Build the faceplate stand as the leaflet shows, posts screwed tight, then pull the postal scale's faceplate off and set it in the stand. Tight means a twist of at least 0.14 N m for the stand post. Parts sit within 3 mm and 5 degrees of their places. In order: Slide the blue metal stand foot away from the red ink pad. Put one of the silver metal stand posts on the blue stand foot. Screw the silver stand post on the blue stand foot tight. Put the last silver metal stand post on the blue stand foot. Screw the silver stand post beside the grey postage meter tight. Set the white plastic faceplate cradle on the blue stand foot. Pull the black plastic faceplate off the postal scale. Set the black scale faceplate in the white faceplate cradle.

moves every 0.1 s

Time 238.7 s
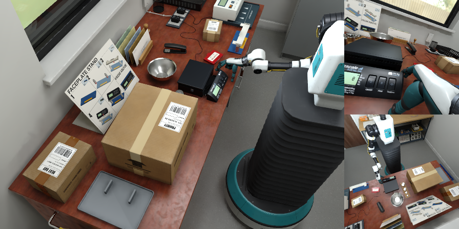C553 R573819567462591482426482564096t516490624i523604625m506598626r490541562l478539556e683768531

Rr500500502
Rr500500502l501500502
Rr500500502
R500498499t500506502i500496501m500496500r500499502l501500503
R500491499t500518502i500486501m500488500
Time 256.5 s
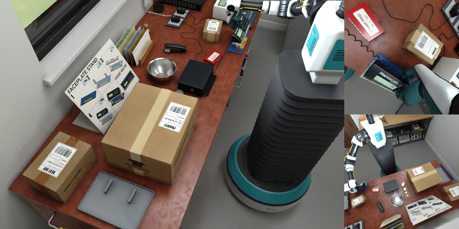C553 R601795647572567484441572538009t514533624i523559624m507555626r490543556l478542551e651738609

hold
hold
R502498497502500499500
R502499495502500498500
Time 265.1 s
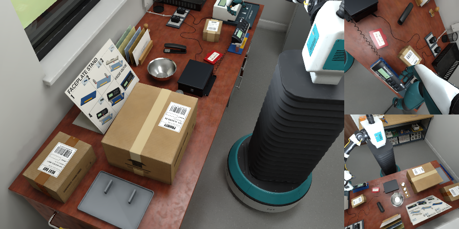C553 R597761643567574502429564528052t515513624i524581625m506581625r490540566l479539560e661718619

B469506441
R506496497 B467506435
B467506436
B471506442
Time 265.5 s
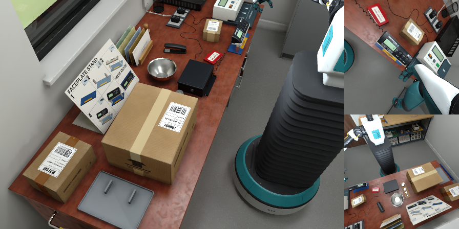C553 R633760647566574492433564539052t515513624i524581625m506581625r490540566l479539560e696718613

B477505456
B487503473
R496500500500500499500
hold
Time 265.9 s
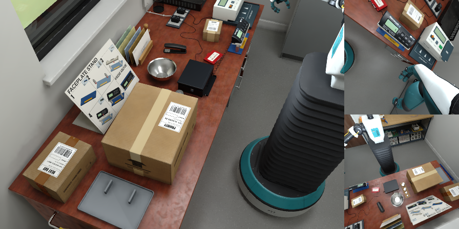C553 R658760645565575485438563546052t515513624i524581625m506581625r490540566l479539560e711720607

hold
hold
hold
hold
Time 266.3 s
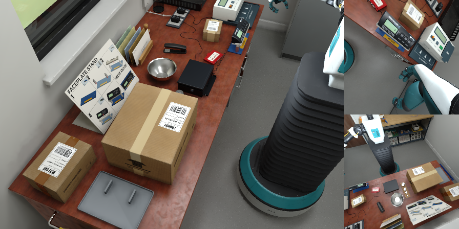C553 R657761646566574485438564546052t515513624i524581625m506581625r490540566l479539560e711719607

hold
hold
hold
R489501499502498505500t500493500i500507500m500507500
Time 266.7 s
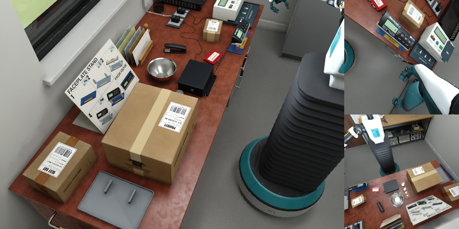C553 R657760646565574485438564546052t515513624i524581625m506581625r490540566l479539560e711719607

R478504498503495511500
R464508498505492518500
R454511499506491522500
R448514499507491526500
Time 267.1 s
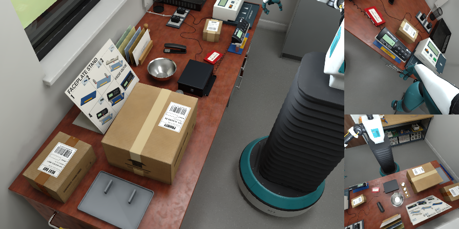C553 R644764647549587495422546543066t515507624i524587625m506587625r490540566l479539560e711722606

R447516499506492528500
R447517499505493529500
R447519498504495530500
R448519497504497530500
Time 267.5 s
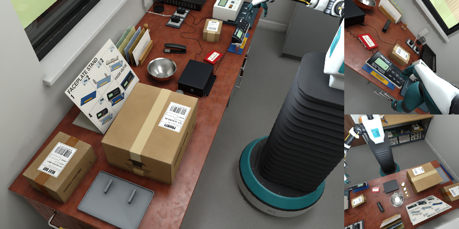C553 R624771647518598504408515537066t515507624i524587625m506587625r490540566l479539560e709732602

R453519497504499529500
R463515497503500524500
R475511497502500517500
R487505498501500509500
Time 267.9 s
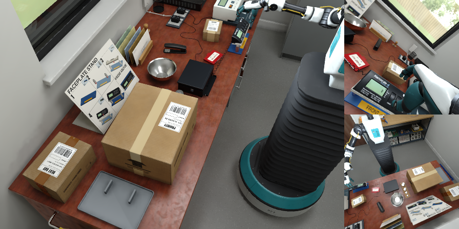C553 R605779646481598509409479535066t515507624i524587625m506587625r490540566l479539560e706744594

hold
hold
hold
R504507497
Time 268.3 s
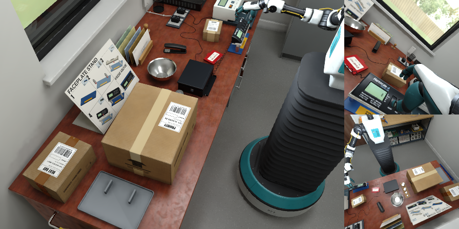C553 R603779646478597509410476535066t515507624i524587625m506587625r490540566l479539560e705745593

R509517496
R512524495
R511525495500501501500
R507523496
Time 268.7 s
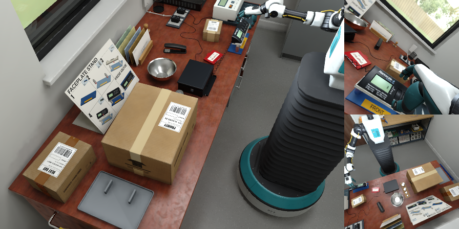C553 R607788645477597509410475536066t515507624i524587625m506587625r490540566l479539560e709747591

R503519497500500500500
R501512499
R501507498
R503502498
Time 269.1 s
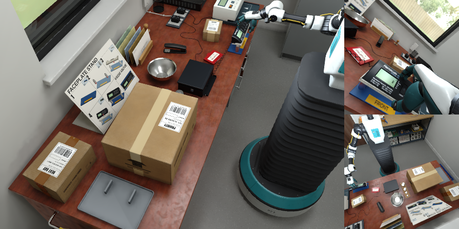C553 R608794645477597509410475536066t515507624i524587625m506587625r490540566l479539560e708749588

R505501497
R505501498
R503502498m500498501
hold
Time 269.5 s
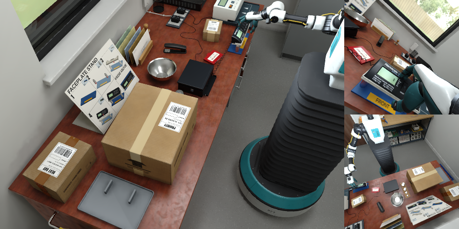C553 R609795644477597509410475536067t515507624i524587625m506589625r490540566l479539560e710749589

Rm500497501
R501501499
Rm500496500
hold
R499499499m500495500
R498494499
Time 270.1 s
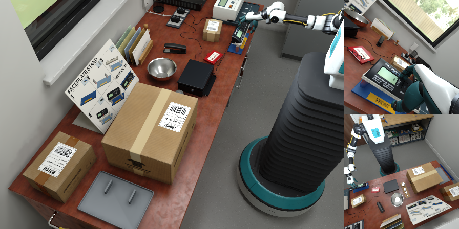C553 R610795644477597510410475536067t515506624i524587625m506588625r490540566l479539560e710749589

R494492501
R487492504m500499500
R483497505m500502500
R483501505
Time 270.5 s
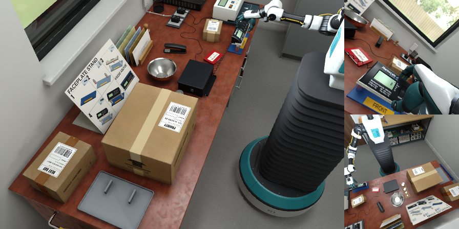C553 R605793646477597509410475536065t515506624i524587625m506585626r490540566l479539560e705750588

R489506503
R496510500m500501500
R502509498
R504504497
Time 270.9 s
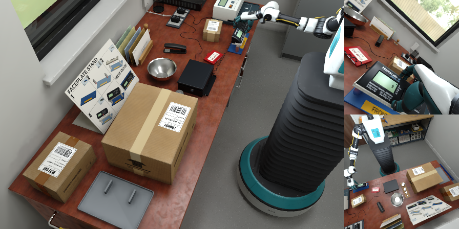C553 R603797647477597509410476536066t515506624i524587625m506587626r490540566l479539560e700753586

R504499498
R504498498
R504499497
R503499497
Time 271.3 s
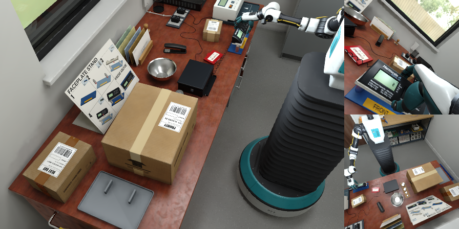C553 R604797646477597509410475536066t515506624i524587625m506587626r490540566l479539560e702752587

R502498498
hold
hold
hold
R499498499
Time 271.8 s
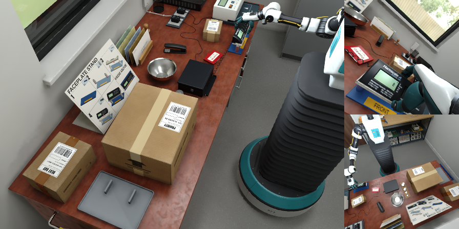C553 R605797646477597509410475536066t515506624i524587625m506587626r490540566l479539560e703752587

R498497500
R496492500
R495484501
R497472500
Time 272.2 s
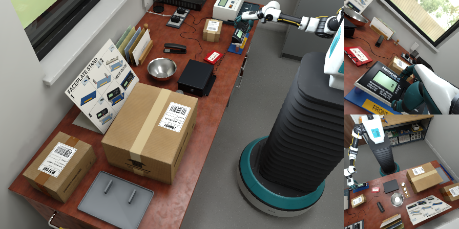C553 R604795646477597509410476536066t515506624i524587625m506587626r490540566l479539560e702752587

R501463499
R505457497
R507456496
R507462496
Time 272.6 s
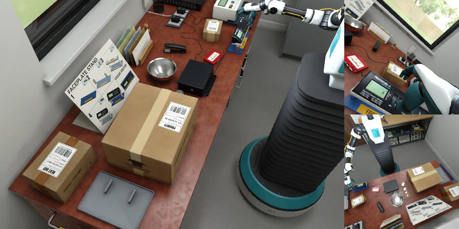C553 R605779646477597509410475536066t515506624i524587625m506587626r490540566l479539560e708743594

R505471496
R503483497
hold
hold
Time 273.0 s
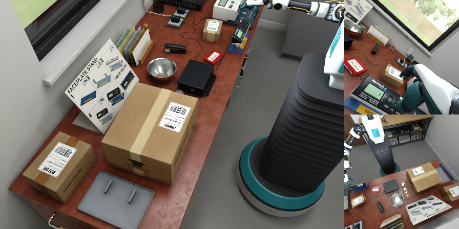C553 R606772645477597509410475536066t515506624i524587625m506587626r490540566l479539560e712736598

hold
hold
R496506501499500497500t500506500i500494500m500494500
R492514502498500494500t500513500i500488500m500488500
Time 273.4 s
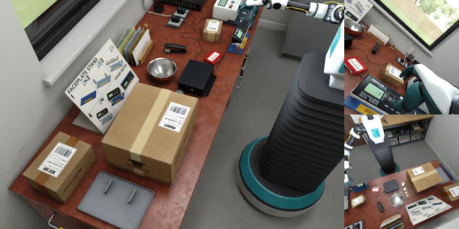C553 R606774646480598508409478536061t515509624i524585625m506584626r490540566l479539560e710738598

R488520503497500493500i500488500m500488500
R488521503497500492500t500511500i500488500m500488500
R488521503497500491500t500508500i500495500m500494500
R488521502497500491500t500502500i500495500m500495500
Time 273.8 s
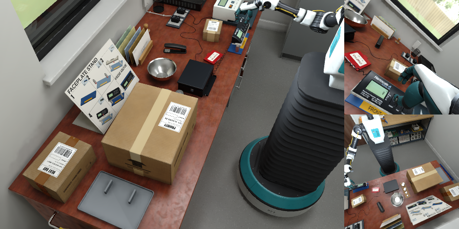C553 R601783647491600503407490537035t515522624i524572625m506571626r490540566l479539560e695747592

R489519502498500492500t500502500
R491516502498500494500i500497499m500497499
R495508501499500496500t500507498i499495499m500496498r500500498l500501498
R499502499t500501500i499500500m500501500r500500499l500501500
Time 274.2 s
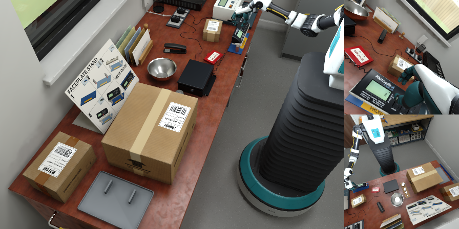C553 R598789648498600500407498537027t515525624i523568625m506567624r490540565l479539559e683750589

Ri500501500r500500501
Rt500498501i501503501r500500501l500500501
Rm500501500
hold
R500499499
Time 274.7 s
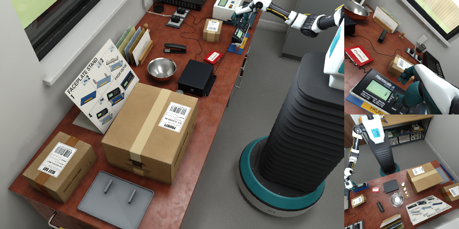C553 R598789648499600501407498537032t515524624i524570626m506570625r490540566l478539560e683750589

R501504499
R502510499
R504511498
R505508497
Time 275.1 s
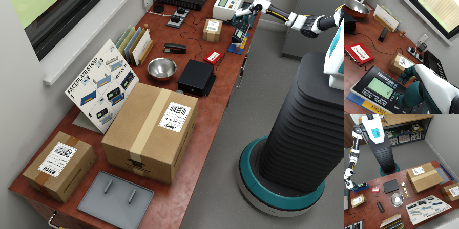C553 R599793648499600500407499537032t515524624i524570626m506570625r490540566l478539560e683751588

R505504497
R504502497
R503502497
R502503498
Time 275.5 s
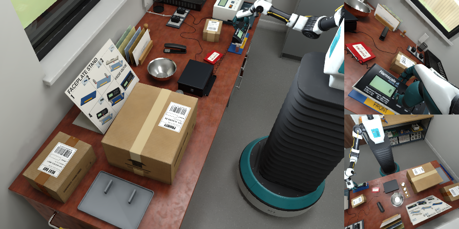C553 R601795647498600501407498537032t515524624i524570626m506570625r490540566l478539560e685752587

R501504499
R501505499
R501507498
R501508498m500499500
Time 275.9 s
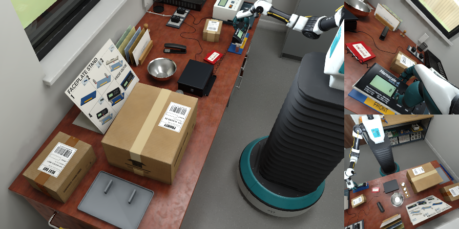C553 R601795647498600501407498537032t515524624i524571626m506571625r490540566l478539560e685752587

R500509499i499499499
R500508499
hold
Rt501500500
Rt501505499i500498500m500497499r500500499l501500499
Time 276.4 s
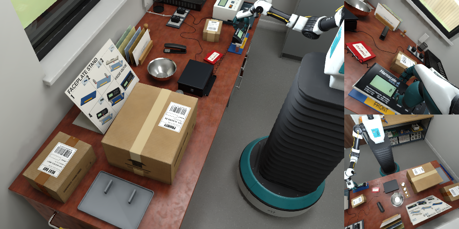C553 R601795647499600501407498537032t515523624i523570625m506570625r490540566l478539560e684752587

Rt501506499i500497500r500500497l501500498
Rl500500497
R500508499r500500497
R500510499r500500497l500500498
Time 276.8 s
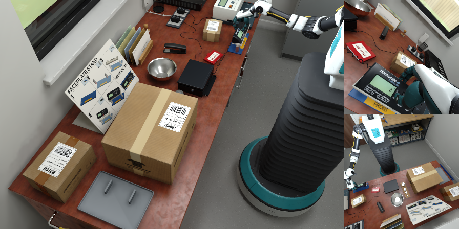C553 R601796647499600501407498537031t515524623i524570625m506570625r490540563l479540557e684752587

R500512499r500501498
R501513498r500501498l501501499
R501514498
hold
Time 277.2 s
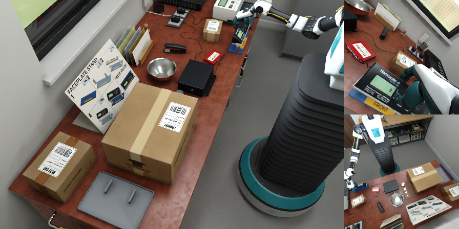C553 R601796647499600501407498537031t515524623i524570625m506570625r490541561l479540555e684752587

R500514499
hold
hold
hold
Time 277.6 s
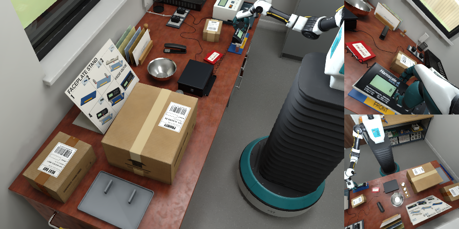C553 R601796647499600501407499537031t515523623i524570625m506570625r490541561l479540555e683752587

R501511498
R501509498
R501506498
R501503497
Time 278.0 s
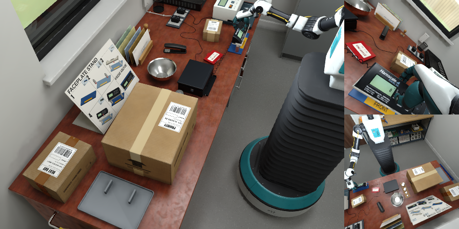C553 R601796647499600501407499537031t515524623i524570625m506570625r490541561l479540555e684752587

R501502498
R500500498
R499498499
R497495499
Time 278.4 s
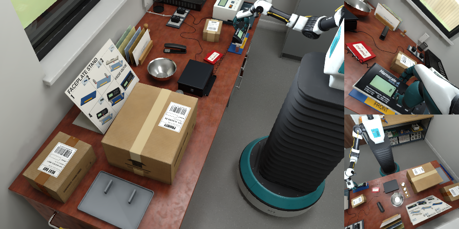C553 R601795647499600501407499537030t515524624i524570625m506570625r490541561l479540555e685752587

R496488500
R496480500t500506499i500497499m500497499l500500499
R499471499t500505500r500501499
R503466497t499495501i500502500m500502501r500500502l500500502
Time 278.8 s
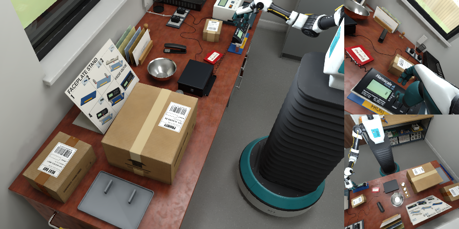C553 R600787647498600501407498537021t515530623i524566624m506567624r490541560l479540555e685750589

R505462496i500503501m500503501l500499502
R505473497
Rr500500502l500500502
Rl500500502
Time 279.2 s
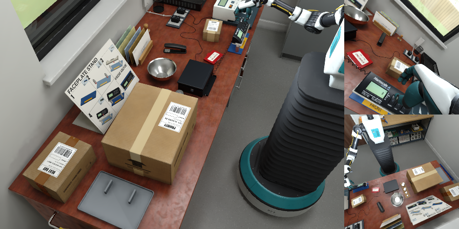C553 R601779647498600501407498537031t515524624i524570625m506570625r490541563l479540557e688747592

R500498499t500497500i500503500m500503500r500500502
R500491499t501486500i500514500m500514500r500500502
R501483498t501474500i500526500m500526500l500499501
R508479496502500504500t501467499i500529500m500532501r500499501
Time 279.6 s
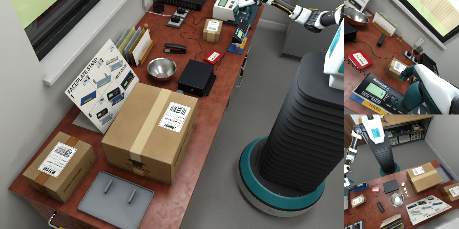C553 R601775647498600501407498537067t515507625i524588626m507588626r490541565l478539559e688746593

R517480493504501509500m500524500
R523484490505501511500t500487498
R524487488505500512500i500505499
R521491490504500511500
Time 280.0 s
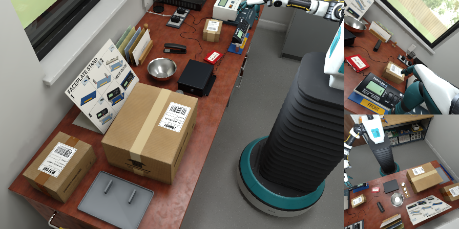C553 R609770644483598508409481537096t515488623i524604625m507606626r490540566l478539559e711735599

R515494490502500508500
R506497492501499505500
R501498494
hold
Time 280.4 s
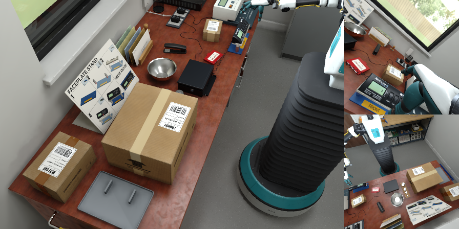C553 R612769641477597510410475536096t515488623i524604625m507606625r490540566l478539559e721720604

hold
hold
hold
hold
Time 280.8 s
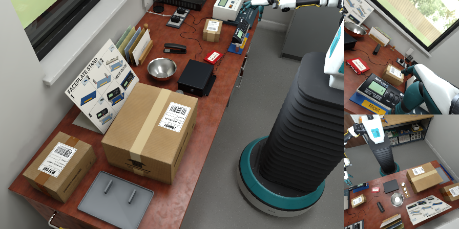C553 R612769641477597510410475536096t515488623i524604625m507606625r490540566l478539559e721719604

hold
hold
hold
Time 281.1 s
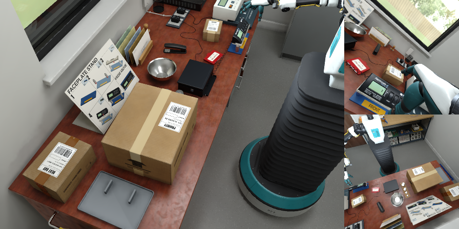C553 R612769641477597510410475536096t515488623i524604625m507606625r490540566l478539559e721719604

hold
hold
hold
hold
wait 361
done
